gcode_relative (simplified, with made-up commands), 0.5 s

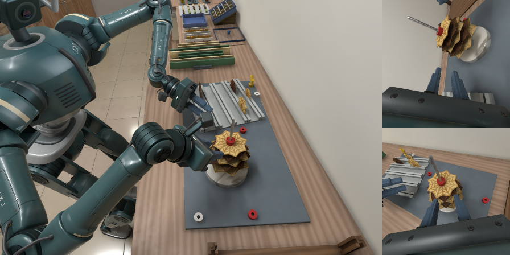R 563 -166 191, 52 51 -69, 71 -71 1, 35. L 532 13 154, 85 -39 -36, -38 2 -92, 24. Base. Camera 568 -501 635, -12 67 -73, 99 13 -4

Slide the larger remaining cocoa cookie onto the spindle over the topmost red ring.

T1 G91 G1 X-38.6 Y-82.7 Z-58.9 A0.0 B0.0 C-2.8 S34.6
T2 G91 G1 X-12.7 Y68.9 Z-2.8 A3.8 B19.0 C7.5 S24.2
